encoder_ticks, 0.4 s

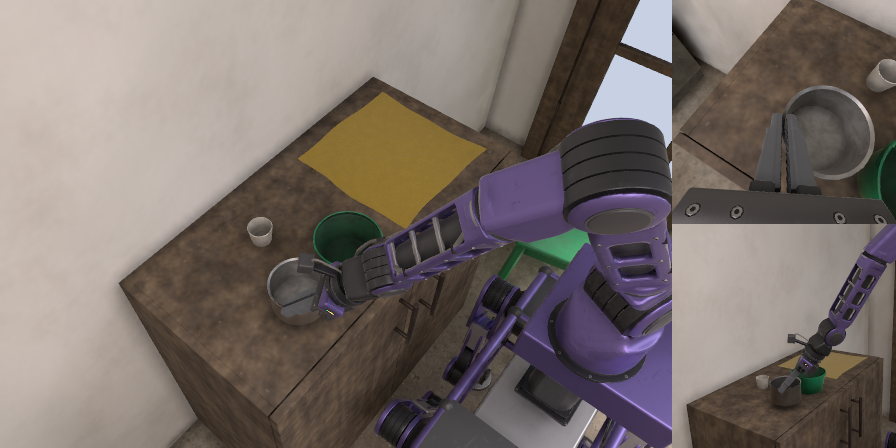R joints 24 25 -33 131 -16 -13 -149, 305 -426 80, 29 -58 -76, -90 -44 0, 4. Torso joints 58. Camera 620 -56 964, -46 -39 -80, -64 76 0
2316,2331,1675,3544,1866,1898,357,4,58

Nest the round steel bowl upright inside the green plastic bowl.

2242,2188,1593,3542,1836,2038,344,0,58
